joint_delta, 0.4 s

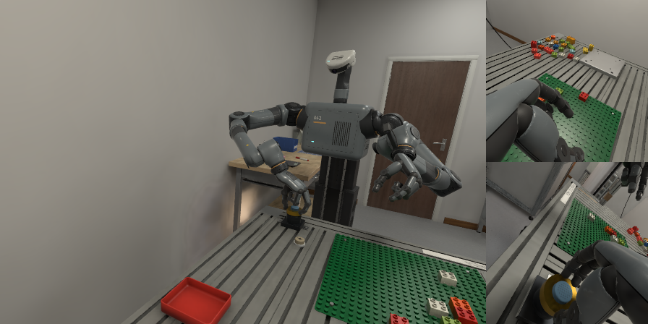R joints 68 49 -80 88 -67 47 126, 496 20 69, -1 1 -100, -2 100 1, 43, tips 12 17 123, 26 78 124, 6 76 124, -13 41 58. L joints -3 48 -3 141 20 -85 109, 521 294 203, 51 -45 -73, -53 -84 14, 27, tips 16 -16 123, 26 -76 125, 6 -44 75, -13 -40 66. Torso joints 774. Base. Camera 1311 360 426, -79 -56 -23, -59 81 6

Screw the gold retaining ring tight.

R515518479532460450610479t510515498i499494500m500495499r500500499 L501500501499501500499501t500500500i500499501m500500500r500500500 B500500500
